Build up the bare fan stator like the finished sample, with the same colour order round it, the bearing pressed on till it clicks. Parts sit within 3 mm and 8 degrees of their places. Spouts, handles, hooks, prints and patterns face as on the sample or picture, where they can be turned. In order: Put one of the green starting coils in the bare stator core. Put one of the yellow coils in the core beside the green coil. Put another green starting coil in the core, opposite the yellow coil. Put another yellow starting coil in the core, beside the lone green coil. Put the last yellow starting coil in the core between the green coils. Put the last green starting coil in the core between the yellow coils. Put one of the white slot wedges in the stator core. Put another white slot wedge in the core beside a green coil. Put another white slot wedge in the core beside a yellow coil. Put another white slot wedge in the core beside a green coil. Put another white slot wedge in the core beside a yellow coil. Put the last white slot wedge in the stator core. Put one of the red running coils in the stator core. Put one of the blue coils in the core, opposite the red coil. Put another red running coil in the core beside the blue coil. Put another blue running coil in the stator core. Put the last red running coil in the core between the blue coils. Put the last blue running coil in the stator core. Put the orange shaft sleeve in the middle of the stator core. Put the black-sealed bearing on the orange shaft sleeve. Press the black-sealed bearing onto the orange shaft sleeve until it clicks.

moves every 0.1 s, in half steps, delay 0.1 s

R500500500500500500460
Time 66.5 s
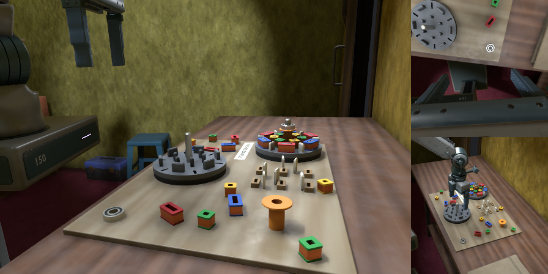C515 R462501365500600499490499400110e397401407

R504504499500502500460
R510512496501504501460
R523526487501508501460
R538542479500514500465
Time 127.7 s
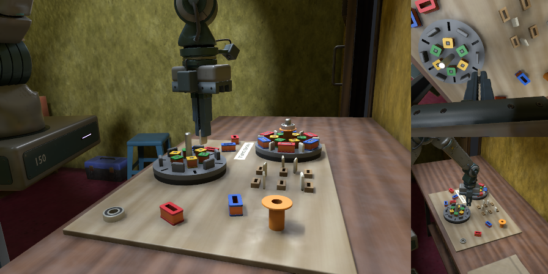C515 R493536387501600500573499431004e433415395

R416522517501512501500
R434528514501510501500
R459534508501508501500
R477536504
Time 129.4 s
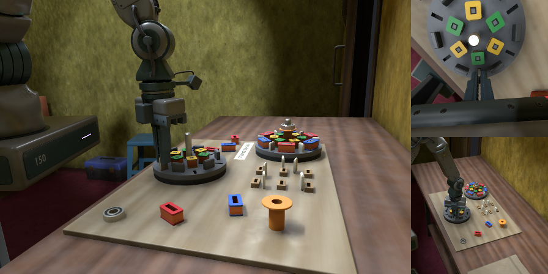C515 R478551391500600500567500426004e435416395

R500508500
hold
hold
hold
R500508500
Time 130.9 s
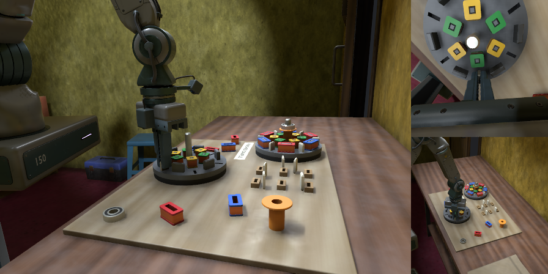C515 R478553391500600500567500426004e437417395

R500500500500500500510
R500500500500500500509
hold
hold
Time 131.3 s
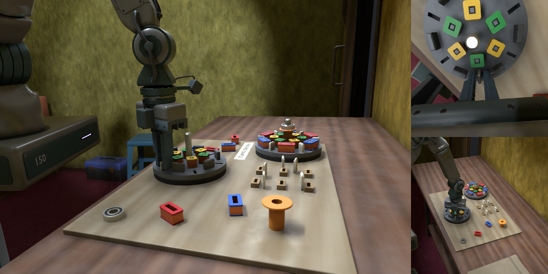C515 R478553391500600500567500426013e437417395

hold
hold
R499494501
R499482501
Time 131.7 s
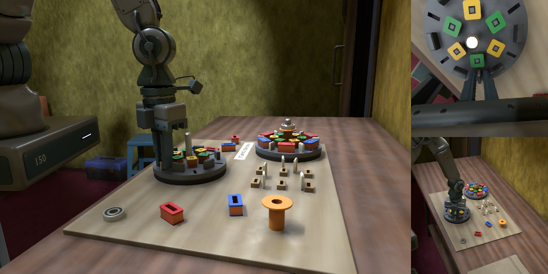C515 R478553391500600500567500426013e436417395

R501472499
R507470499500498500500
R520476498500494500500
R538486498500488500500
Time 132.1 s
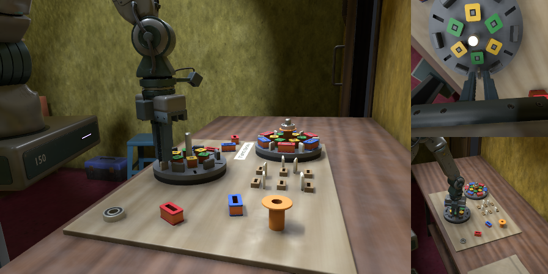C515 R479547391500600500568500427013e433414396

R561494496500480500500
R585500496500476500500
R601502495500476500506
R609504496500474500500
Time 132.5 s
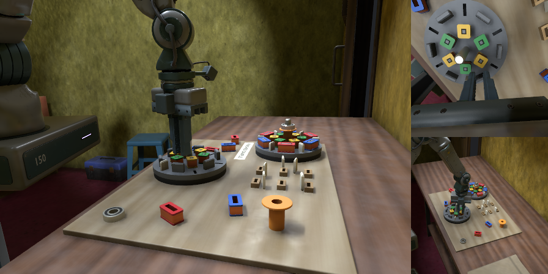C515 R493546390500600500577500437014e440420393

R611506494500474500500
R611508494499474499500
R604510495500476497500
R591508496501476499500
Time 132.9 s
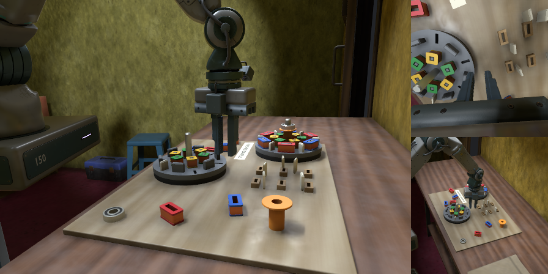C515 R515547388500600500588500452019e452431390

R571508495500478500500
R548506497499484499500
R528502501500490497500
hold
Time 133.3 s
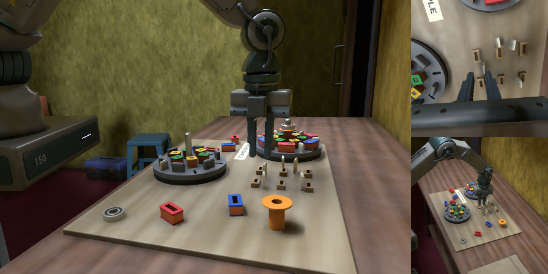C515 R528549388500600500593500464019e458438389

R503500497
hold
hold
R500508500500502500500
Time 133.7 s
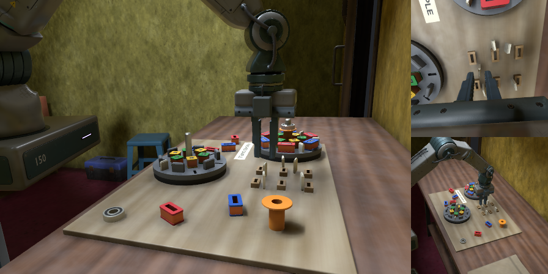C515 R529549388500600500594500465019e458438388

R500518500500504500500
R500526500500504500500
R500526500
R499522499
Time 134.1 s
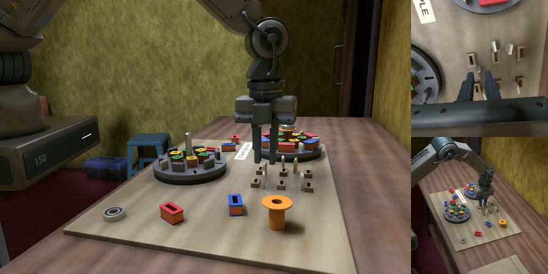C515 R529553388500600500593500463019e460441388

R500516500
R500510500
hold
hold
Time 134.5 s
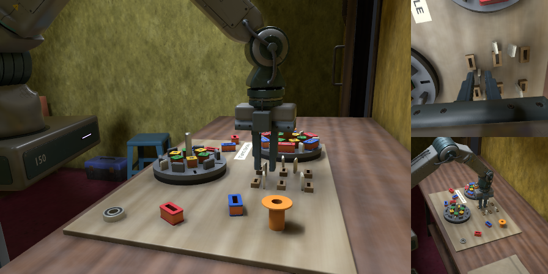C515 R529555388500600500593500463019e461442388

R499498499500500500481
hold
hold
hold
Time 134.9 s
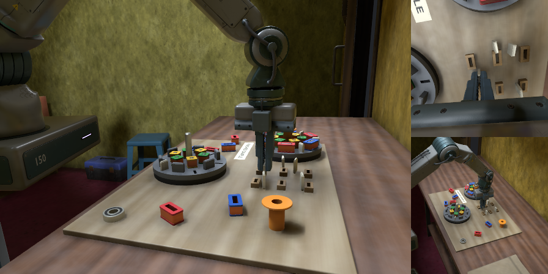C515 R529555387500600500593500463004e461442388

hold
hold
R500490500
R500478500
R499454501
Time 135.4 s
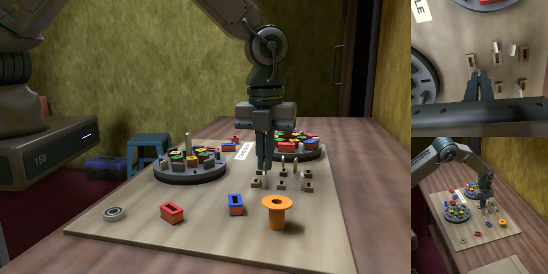C515 R529553387500600500593500463004e460441388

R494436505500498500500
R482424513500490500500
R466424525500484500500
R448438538501476501500
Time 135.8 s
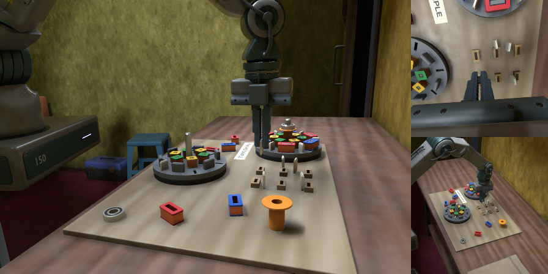C515 R526539390501600500595499469004e453432390

R432454550501472501500
R419476557499470501500
R413492559500470500500
R412504563501470501500
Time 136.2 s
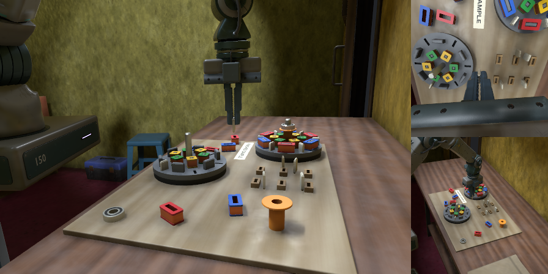C515 R510533401501600500599499489004e442421394

R413510559501470501500
R416520559500470500500
R423530556500472500500
R438542545500474500500
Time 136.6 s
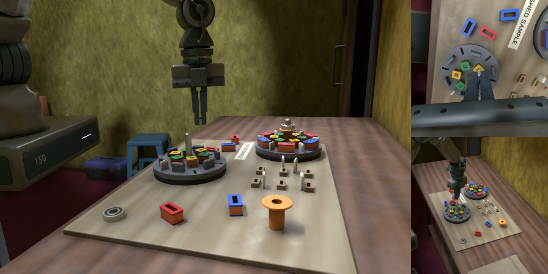C515 R494537414501600500600499510004e435415399

R456546532501478501500
R474544518501486501500
R488538508
R496526501
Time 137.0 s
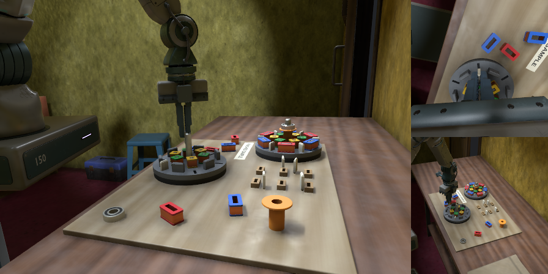C515 R487546418500600500598500521004e438417400

R500516500
hold
hold
hold
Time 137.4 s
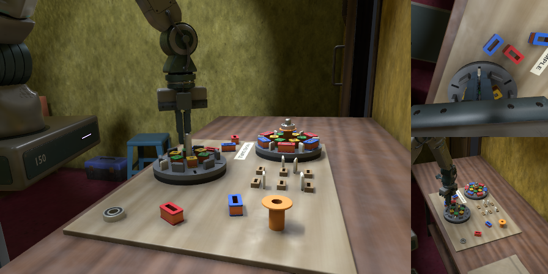C515 R487548418500600500598500520004e440418400

R500504500
R500508500500498500500
R500512500
R500512500
R500512500
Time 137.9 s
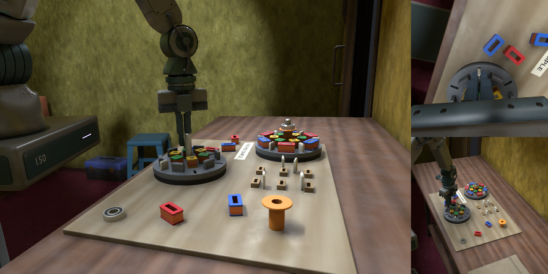C515 R487550418500600500598500521004e441419400

R500510500
R500508500
hold
hold
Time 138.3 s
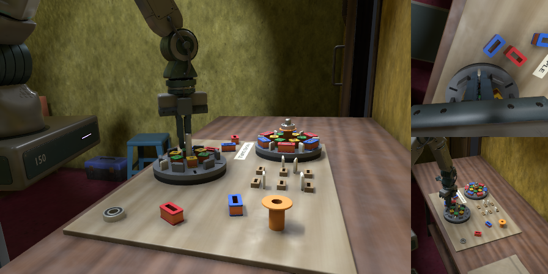C515 R487551418500600500598500521004e442420400

hold
R500506500
R500510500
R500514500
R500514500
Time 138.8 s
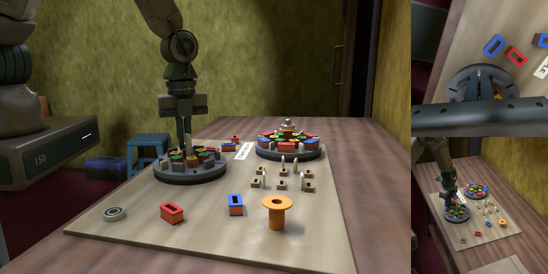C515 R487552418500600500598500521004e443420400

hold
hold
R500500500
hold
hold
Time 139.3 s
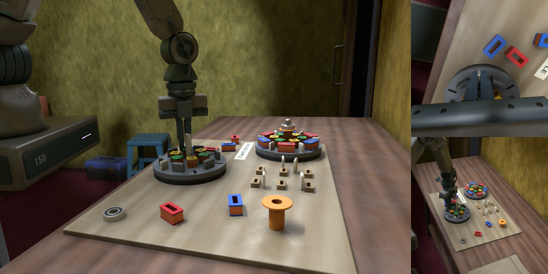C515 R487553418500600500598500521004e443420400

hold
R500500500500500500510
R500500500500500500509
hold
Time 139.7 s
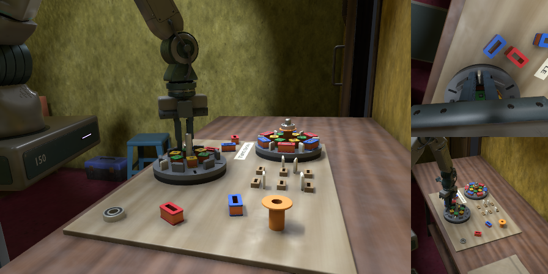C515 R487553418500600500598500521013e443420401

R500496500
R500492500
R501476499
R506458497500502500500
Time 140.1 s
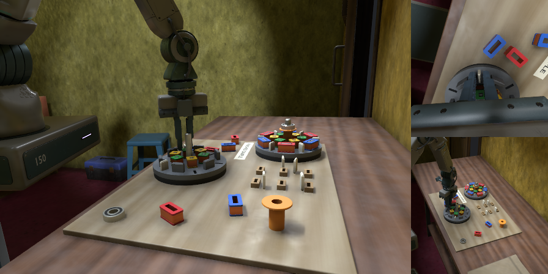C515 R487551418500600500598500521013e442419400

R517450492500506500500
R533454486500510500503
R556470479500514500500
R577484471500518500500
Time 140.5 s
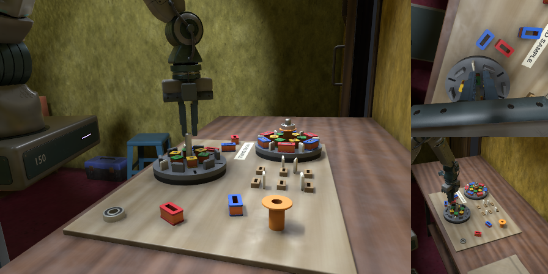C515 R494542416500600500599500515016e438417399

R591496464500520500500
R597502461500522500500
R600506461500520500500
R600512461500520500500
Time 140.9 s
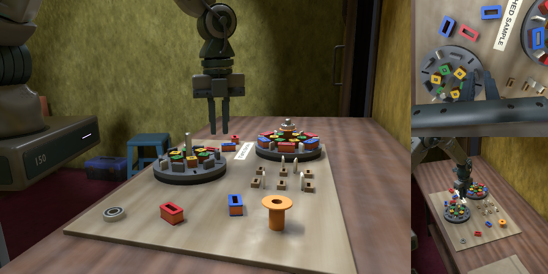C515 R513541408500600500600500500016e448425395

R600520461499520499500
R597526461499520499500
R588526466499520499500
R575524470500520500500
